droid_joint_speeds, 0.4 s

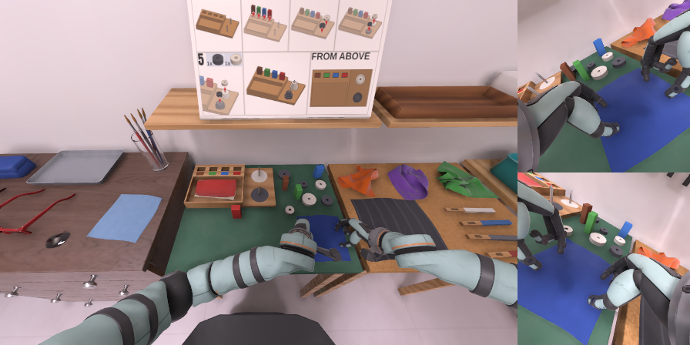R joints 16 82 -42 130 35 -42 94, 393 -263 17, 0 34 -94, 100 0 0, 22, tips 13 15 104, 13 64 105, 5 37 62. L joints 41 -1 -60 98 25 -100 113, 393 -160 17, -1 -37 -93, -100 0 1, 22, tips 12 -15 104, 13 -63 105, 5 -37 62. Torso joints 191. Base. Head 0 37. Camera 178 -2 567, 67 0 -75, 0 -100 0

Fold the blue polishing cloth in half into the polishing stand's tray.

[0.01, -0.02, -0.01, 0.00, 0.01, -0.02, 0.00, 0.72, 0.000, 0.000, 0.000, 0.000, 0.000, 0.000, 0.000, 0.000, 0.000, 0.00, 0.01, 0.00, 0.01, 0.00, 0.00, -0.01, 0.73, 0.000, 0.000, 0.000, 0.000, 0.000, 0.000, 0.000, 0.000, 0.000, 0.000, 0.000, 0.000, 0.000, 0.00, 0.00]
